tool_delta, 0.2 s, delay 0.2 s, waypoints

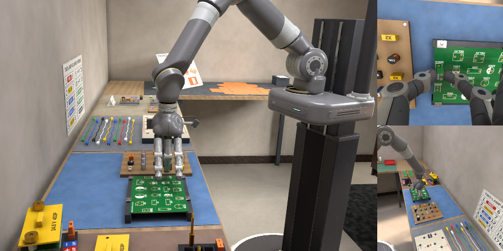R -56 454 1069, 0 100 -5, 11 -5 -99, 9, tips 0 -17 176, 30 114 166, 0 15 178, -30 114 166. Base. Camera 518, 1 29 96, 100 -3 0

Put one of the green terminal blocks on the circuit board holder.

R499497511500500500491t500504499i500501499m500493497r500501499 B500500500
